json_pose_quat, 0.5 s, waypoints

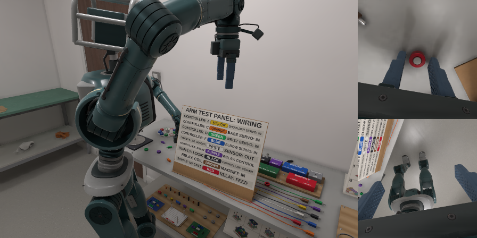R 393 -137 556, 0 0 -100, 0 -100 0, 110. L 284 340 21, 1 0 -100, 17 -98 0, 35. Base. Camera 229 -815 701, 3 93 -37, 100 -4 0
{"right": {"position": [0.393, -0.137, 0.556], "rotation": [0.000, 1.000, 0.000, 0.000], "gripper": 0.110}, "left": {"position": [0.284, 0.340, 0.021], "rotation": [0.001, -0.996, -0.088, -0.006], "gripper": 0.035}, "base": [0.000, 0.000, 0.000]}

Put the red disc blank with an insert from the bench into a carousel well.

{"left": {"position": [0.284, 0.340, 0.017], "rotation": [0.000, -0.996, -0.089, -0.006], "gripper": 0.000}}
